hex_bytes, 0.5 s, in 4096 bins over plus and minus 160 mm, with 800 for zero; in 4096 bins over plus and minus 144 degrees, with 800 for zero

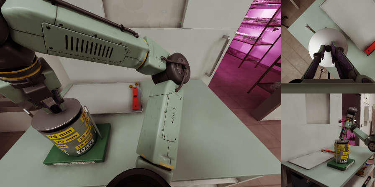R -265 225 208, -27 93 23, 65 0 76, 19. Base. Head -3 40. Camera 488, 0 64 77, 100 0 0

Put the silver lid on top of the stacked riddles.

7D0804885804805801FF1800800800800800
